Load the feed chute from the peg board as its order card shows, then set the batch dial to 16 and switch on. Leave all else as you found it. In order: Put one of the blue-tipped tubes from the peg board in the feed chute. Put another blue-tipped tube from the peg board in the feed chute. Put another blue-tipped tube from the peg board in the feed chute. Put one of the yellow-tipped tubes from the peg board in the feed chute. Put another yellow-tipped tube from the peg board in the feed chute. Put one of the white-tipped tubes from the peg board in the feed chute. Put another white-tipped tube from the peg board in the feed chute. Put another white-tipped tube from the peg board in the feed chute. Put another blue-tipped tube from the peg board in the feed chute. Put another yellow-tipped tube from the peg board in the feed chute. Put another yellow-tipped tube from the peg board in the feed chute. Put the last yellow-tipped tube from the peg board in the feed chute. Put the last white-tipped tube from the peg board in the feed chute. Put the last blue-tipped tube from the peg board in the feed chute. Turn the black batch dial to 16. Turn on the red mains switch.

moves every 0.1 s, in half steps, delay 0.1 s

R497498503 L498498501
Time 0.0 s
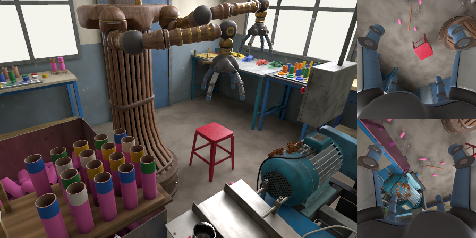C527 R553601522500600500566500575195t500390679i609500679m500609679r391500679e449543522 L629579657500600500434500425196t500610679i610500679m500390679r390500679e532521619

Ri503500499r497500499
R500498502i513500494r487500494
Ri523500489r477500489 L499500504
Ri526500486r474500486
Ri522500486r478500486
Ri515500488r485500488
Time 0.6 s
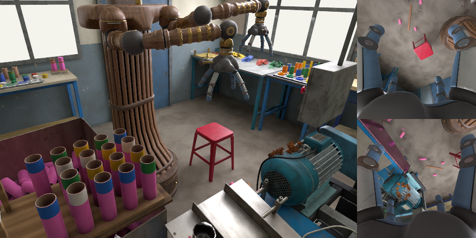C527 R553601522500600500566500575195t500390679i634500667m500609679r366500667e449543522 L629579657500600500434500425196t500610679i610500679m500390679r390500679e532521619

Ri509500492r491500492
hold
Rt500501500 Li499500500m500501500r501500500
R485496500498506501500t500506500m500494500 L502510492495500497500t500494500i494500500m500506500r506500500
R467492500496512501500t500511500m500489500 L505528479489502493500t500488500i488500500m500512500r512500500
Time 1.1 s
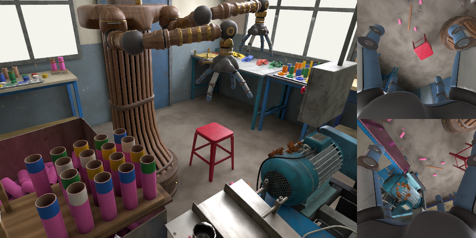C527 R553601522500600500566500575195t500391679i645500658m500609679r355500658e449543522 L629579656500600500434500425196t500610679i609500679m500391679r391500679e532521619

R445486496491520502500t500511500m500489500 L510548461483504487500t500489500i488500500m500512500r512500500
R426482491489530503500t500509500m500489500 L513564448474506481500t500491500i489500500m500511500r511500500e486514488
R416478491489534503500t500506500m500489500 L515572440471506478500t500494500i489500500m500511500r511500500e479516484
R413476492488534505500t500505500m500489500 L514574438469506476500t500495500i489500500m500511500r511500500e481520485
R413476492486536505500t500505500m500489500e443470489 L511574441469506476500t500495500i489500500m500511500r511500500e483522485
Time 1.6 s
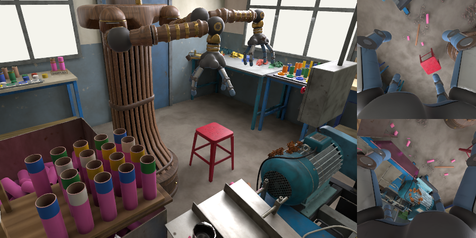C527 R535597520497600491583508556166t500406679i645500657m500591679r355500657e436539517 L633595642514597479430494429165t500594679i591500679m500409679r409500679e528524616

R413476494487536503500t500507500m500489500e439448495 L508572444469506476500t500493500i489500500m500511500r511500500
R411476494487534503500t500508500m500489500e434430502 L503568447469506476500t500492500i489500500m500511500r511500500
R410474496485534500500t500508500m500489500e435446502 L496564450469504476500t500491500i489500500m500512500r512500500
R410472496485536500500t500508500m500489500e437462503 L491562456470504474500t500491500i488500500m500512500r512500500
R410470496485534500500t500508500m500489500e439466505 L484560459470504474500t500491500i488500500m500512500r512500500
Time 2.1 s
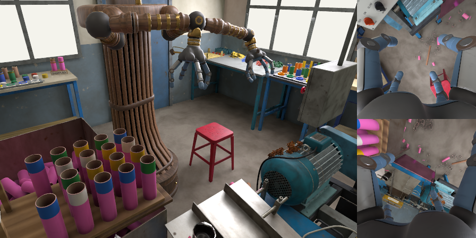C527 R511591517491597479596514523138t500417679i646500657m500575679r354500657e416525516 L635613625532581452425491434137t500583679i574500679m500426679r426500679e523529613

R408470495485534500500t500508500m500488500e436468506 L476558465470504474500t500491500i488500500m500512500r512500500
R408470495484534498500t500508500m500488500e433466510 L468554471470504474500t500491500i488500500m500512500r512500500
R410470498485534496500t500508500m500488500e432466514 L460548479470504474500t500491500i488500500m500512500r512500500
R409468499485534496500t500510500m500487500 L450544487472504474500t500488500i488500500m500512500r512500500
R407470501485534496500t500511500m500487500 L440538493472504474500t500488500i494500500m500506500r506500500
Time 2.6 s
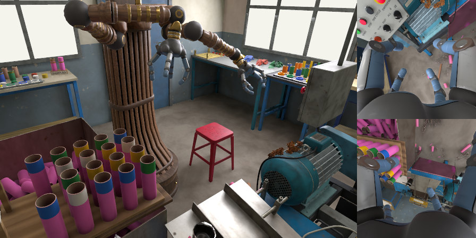C527 R486583515486594468599511489109t500430679i646500657m500558679r354500657e395515519 L627627615547555431420492440105t500568679i557500679m500444679r444500679e519541609

R405470500483532496500t500512500m500489500e434492514 L432530499470504474500t500488500i495500500m500505500r505500500
R405468500483532496500t500512500m500494500e432490518 L421522509470502474500t500488500
R404468502481532493500t500513500m500496500e431480528 L414514515472502474500t500493498i487500497m500513497r513500497
R403468506481532493500t500513500e425474534 L408502522472502474500t500498500i499500500m500501500r501500500e473570493
R403468508481532493500t500507498i498500502m500488496r502500502e424476538 L404494527472502474500t500496499i496500499m500504499r504500499e451592491
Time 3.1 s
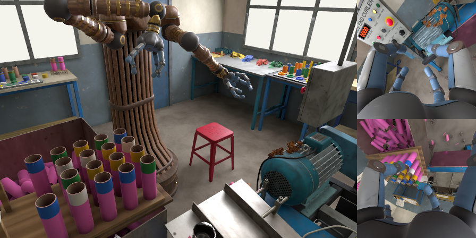C527 R459575514481588457591500458077t500449679i646500657m500545679r354500657e373509525 L607632616555522420418497443077t500551678i546500678m500455678r455500678e515555607

R405468509482532491500t500502500i501500500m500500499r499500500e423478542 L414488528477504478500t500498501i505500501m500495501r495500501e462572494
R407470509482530491500t500502500m500502500e424482547 L434488522482502483500e449572497
R421476511484524492500 L461490515486502490500e439570497
R438482509487520495500 L482496506e465542501
R463488507492512498500 Lm500499500r499500500
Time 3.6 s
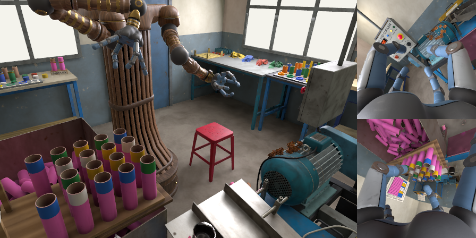C527 R435567516476582449576483437069t500455679i647500657m500544678r353500657e350504538 L589629621556501417417500444079t500550679i549500679m500451679r451500679e501576605

R488494505
R499498504500502502500
hold
R499496504500500500500 L499498504
hold
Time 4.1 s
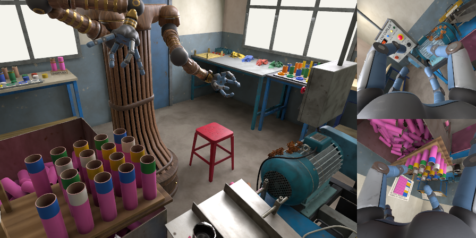C527 R432566516474581448573481435069t500456679i646500657m500545679r354500657e347503541 L589629621556500417417500444080t500550679i549500679m500451679r451500679e500577605

R499498504
L499498506
L499498506
hold
hold
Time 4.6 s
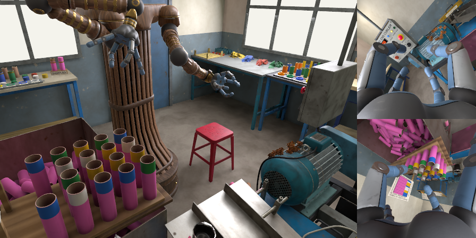C527 R431566516474581448573481435069t500456679i646500657m500545679r354500657e346503541 L589628622556500417417500444080t500550679i549500679m500451679r451500679e500577605

hold
B503501498
B508502495
B514503492
B520504489
L504500501 B527506485
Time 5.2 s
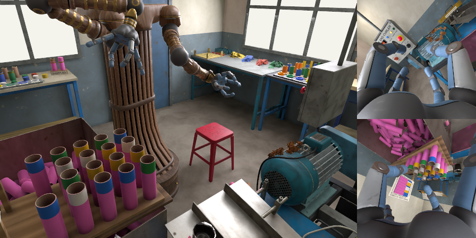C527 R431566515474581448573481434069t500456679i646500657m500545679r354500657e348503540 L590628618555500416416500445080t500550679i549500679m500451679r451500679e502577603

B532507482
B536507479
B540508476
B544509474
B547510473
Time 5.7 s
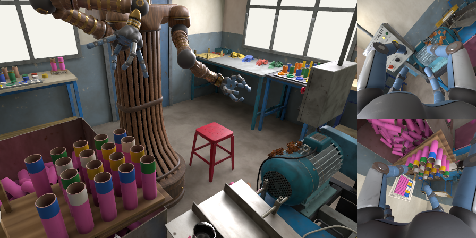C527 R436566505470581450568481429069t500456679i646500657m500545679r354500657e353503537 L602628597548500413413500452080t500550679i549500679m500451679r451500679e512577588

B549510472
B551510470
B552510470
B552510470
B551510470
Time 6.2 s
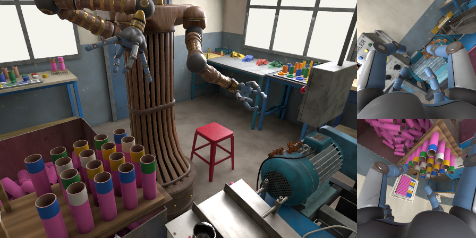C527 R440566491465581454559481422069t500456679i646500657m500545679r354500657e361503532 L615628563538500408408500462080t500550679i549500679m500451679r451500679e525577565

B549510471
B547510472
B545509474
B542509476
B537508479
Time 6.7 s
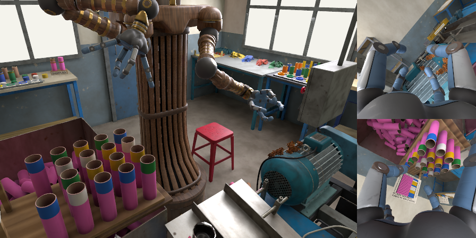C527 R442566476460581458550481416069t500456679i646500657m500545679r354500657e369503526 L624628529528500404404500472080t500550679i549500679m500451679r451500679e535577540

B532507481
B527505484
B522505487
B516504491
B510502494
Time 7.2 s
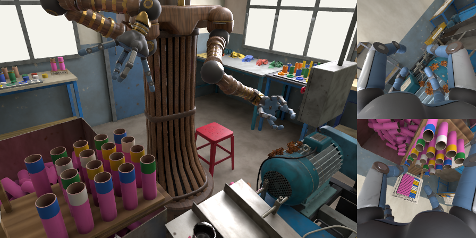C527 R443566467457581461544481412069t500456679i646500657m500545679r354500657e373503522 L628628507522500402402500478080t500550679i549500679m500451679r451500679e540577525

hold
hold
hold
hold
hold
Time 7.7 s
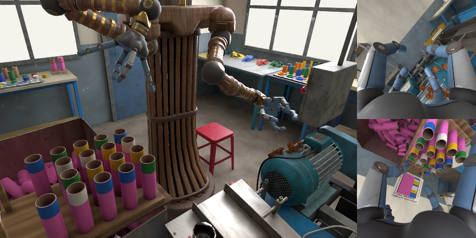C527 R443566466457581461543481412069t500456679i646500657m500545679r354500657e374503521 L628628505521500402402500479080t500550679i549500679m500451679r451500679e541577522

hold
hold
hold
hold
R505510487503504495500
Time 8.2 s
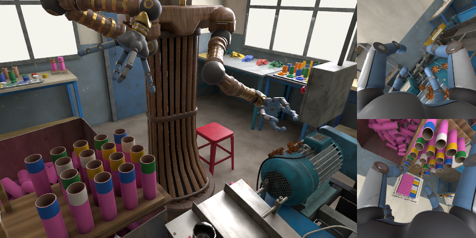C527 R443566465457581461544481412069t500456679i646500657m500545679r354500657e374503520 L629628504521500402402500479080t500550679i549500679m500451679r451500679e541577522

R511526466505508489500
R514544444508512485500
R516554430511514482500
R519558424512514478500e509558451
R520560423512516476500e510560451
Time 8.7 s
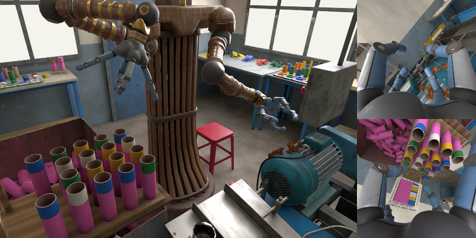C527 R446576454463588471534483407069t500456679i646500657m500545679r354500657e375512512 L629628504521500402402500479080t500550679i549500679m500451679r451500679e541577522

R520560423510516476500e512566452
R520560423510516476500e514572452
R518560420510516476500e518568455
R518562420510516476500
R518562420510516478500
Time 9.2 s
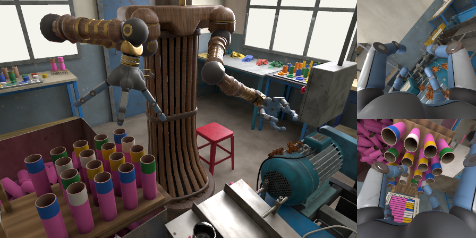C527 R452593432480597487515490402069t500456679i646500657m500545679r354500657e379529499 L629628504521500402402500479080t500550679i549500679m500451679r451500679e541577522

R520562421510514478500
R519560424509514480500e535562459
R517558432506512483500e536550464
R513544448502506490500
R509532465499502496500
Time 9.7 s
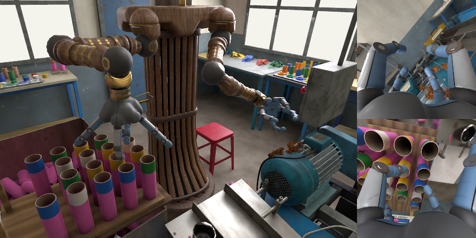C527 R457611411498600500500500400069t500456679i646500657m500545679r354500657e388545488 L629628504521500402402500479080t500550679i549500679m500451679r451500679e541577522

R506514485
hold
hold
hold
hold
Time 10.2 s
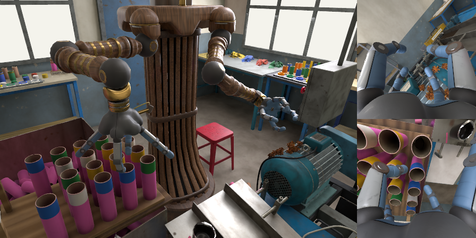C527 R458616406500600500499500400069t500456679i646500657m500545679r354500657e390549485 L629628504521500402402500479080t500550679i549500679m500451679r451500679e541577522

hold
hold
R503494505
hold
hold
hold
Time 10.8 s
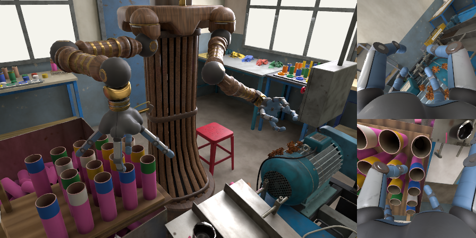C527 R459615406500600500499500400069t500456679i646500657m500545679r354500657e390549485 L629628504521500402402500479080t500550679i549500679m500451679r451500679e541577522

R500518502t500503500m500498500
R500536500t500505500m500496500
R500542500t500505500
R501538502t500505500m500496500
R501526504t500505500m500496500e505514495
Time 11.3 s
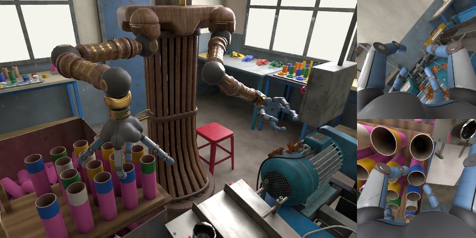C527 R458623405500600500499500400061t500461679i646500657m500541679r354500657e390553485 L629628504521500402402500479080t500550679i549500679m500451679r451500679e541577522

R501514504t500505500m500496500e503506497
R501504504t500505500m500496500
Rt500505500m500496500
Rt500505500m500496500
R501494502t500501499m500499499
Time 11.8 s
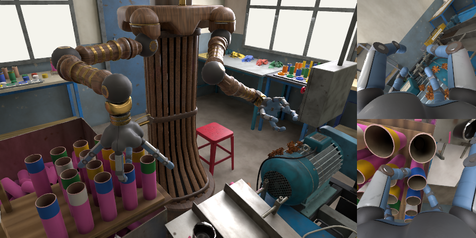C527 R458626405500600500499500400050t500468679i646500657m500537679r354500657e390555485 L629628504521500402402500479080t500550679i549500679m500451679r451500679e541577522

R501470504t500503498i498500502m500494498r502500502
R503442503t500506497i494500505m500489496r506500505
R518420494497494503500t500508496i492500507m500488495r508500507e527456482
R535416484498488508500i492500506r508500506e549446471
R561438472497480514500t500508497i492500506m500489496r508500506e575458457
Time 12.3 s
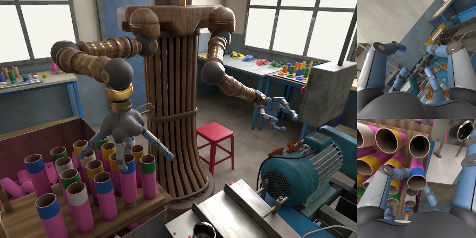C527 R461614404498600499503499400047t500469678i641500662m500535678r359500662e392549484 L629628504521500402402500479080t500550679i549500679m500451679r451500679e541577522

R583472466494472517500i492500506r508500506e591474451
R599500476494470517500i492500505r508500505e600488449
R604514496494472517500i492500505r508500505e593496458
R603522516492476515500i492500505r508500505e581502467
R599524532493480513500i492500505r508500505e573506473
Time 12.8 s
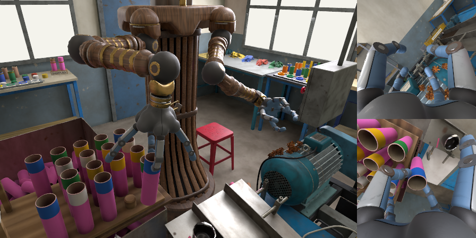C527 R485610398485599493528497404046t500469678i628500671m500535678r372500671e414541473 L629629504521500402402500479080t500550679i549500679m500451679r451500679e541577522

R596526543496484509500i492500504r508500504e568514476
R595530549496486507500e568516478
R592532550496486507500e569514481
R592532550496486507500i496500501r504500502e575514482
R592532552498486508500e574516486
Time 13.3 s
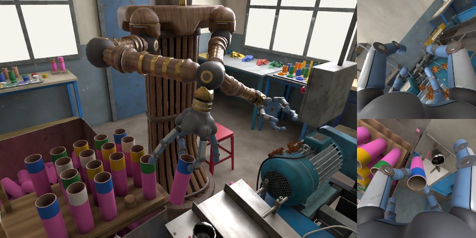C527 R510619409477596486542496409046t500469678i619500676m500535678r381500676e432543467 L629628504521500402402500479080t500550679i549500679m500451679r451500679e541577522

R592530552499486506500e578520487
R589532554499488506500e581520490
R589532554496488507500e586518493
R590532552496486507500e590522496
R588530551499486506500e589522500
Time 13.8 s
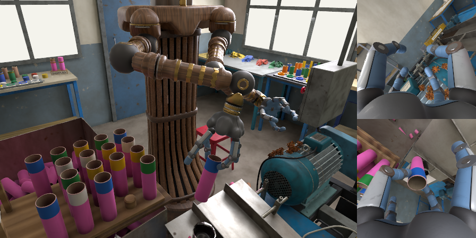C527 R535628422472594480553498415046t500469678i616500677m500535678r384500677e452547464 L629628504521500402402500479080t500550679i549500679m500451679r451500679e541577522

R573524544499490504500e576518503
R554518532497492503500e563514504
R528508520
hold
hold
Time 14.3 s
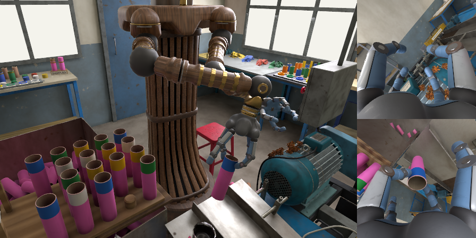C527 R550634430470593477559499419046t500469678i616500676m500535678r384500677e469550464 L629628504521500402402500479080t500550679i549500679m500451679r451500679e540577522

hold
hold
hold
R506518510490500514500
R511538515481500526500
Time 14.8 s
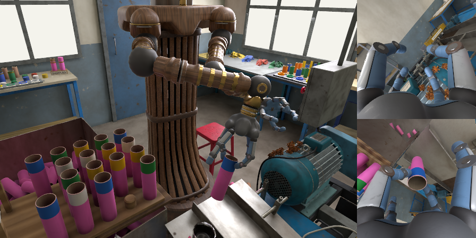C527 R550634430470592476559498419046t500469678i616500676m500535678r384500677e469550464 L629628504521500402402500479080t500550679i549500679m500451679r451500679e541577522

R514546516478500529500
R513546516478500529500
R510546517478500531500
R510546517478500528500e592538530
R510554519e554536522
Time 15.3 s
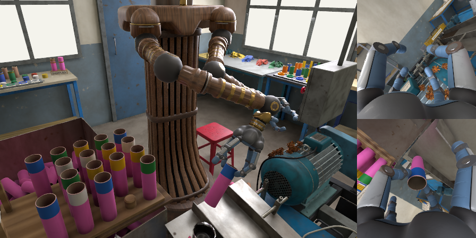C527 R552647433446574460559500420046t500469678i616500676m500535678r384500677e490557468 L629628504521500402402500479080t500550679i549500679m500451679r451500679e541577522

R508562518501500496500e516540508
R507566514513500483500e486542497
R506566508519498474500e459538490
R503562503522498469500e444538486
R500562500523500467500e436538486
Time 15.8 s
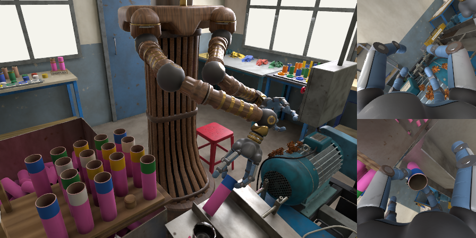C527 R555665436454581465559499420046t500469678i616500676m500535678r384500677e493566470 L629628504521500402402500479080t500550679i549500679m500451679r451500679e540577522

R496560499522500469500e437544488
R497552497522498469500e438542490
R499546498520498472500
R500538500516500477500
R501528502510500484500
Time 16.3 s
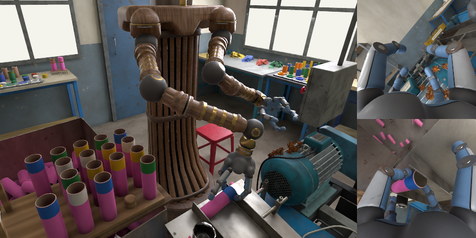C527 R556681436478596483560499420046t500469678i616500676m500535678r384500677e476576467 L629628504521500402402500479080t500550679i549500679m500451679r451500679e541577522

R503516503507500489500
R501508504
R501500502
hold
hold
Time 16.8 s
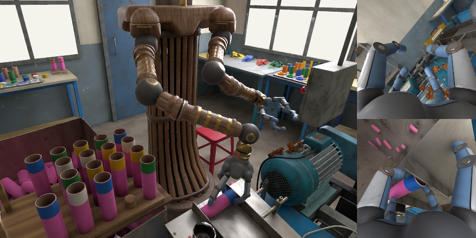C527 R556684436483598487559499420046t500469679i616500676m500535678r384500677e472581467 L629628504521500402402500479080t500550679i549500679m500451679r451500679e540577522

R500498502500500498500
hold
R500500502t500504499m500494498
R500502502t500499500m500499500
Rm500501500
